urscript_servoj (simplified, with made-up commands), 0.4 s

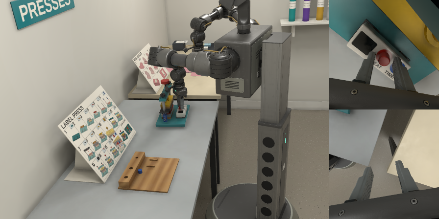R joints 115 45 -118 119 -72 10 111, 460 -316 1001, 0 0 -100, 78 -63 0, 42. L joints 90 -7 -114 88 -67 1 -124, 457 -28 854, 0 0 -100, 78 -63 0, 32. Torso joints 757. Base. Camera -528 1656 1759, 50 -76 -43, -86 -51 -9
right: servoj([2.0019, 0.7880, -2.0653, 2.0842, -1.2636, 0.1731, 1.9326])
right: rq_move(158)
left: servoj([1.5777, -0.1205, -1.9826, 1.5398, -1.1624, 0.0186, -2.1568])
left: rq_move(180)
set_torso([0.757])
set_base([0.000, 0.000, 0.0000])

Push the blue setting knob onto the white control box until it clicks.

right: servoj([2.0021, 0.7858, -2.0645, 2.0854, -1.2640, 0.1732, 1.9358])
left: servoj([1.6324, -0.0488, -1.9267, 1.7079, -1.2099, 0.0126, -2.0200])
set_base([0.000, 0.000, 0.0005])
